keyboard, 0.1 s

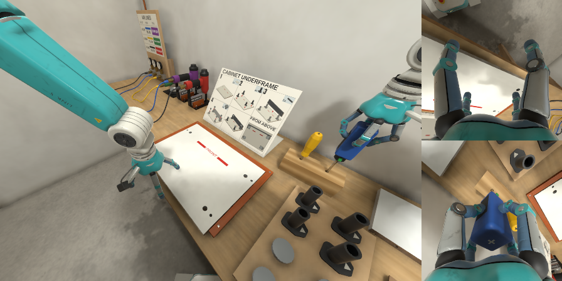R 407 257 292, 0 100 2, -72 -1 69, 34, tips 0 -23 121, 23 0 121, 0 25 122, -24 0 122. L -180 392 265, -7 99 12, -88 0 -47, 126, tips 0 72 123, 73 0 123, 0 -73 123, -73 0 123. Base. Head 2 42. Camera 481, 0 67 74, 100 0 0

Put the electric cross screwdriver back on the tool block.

R> f8 x15 L> x1
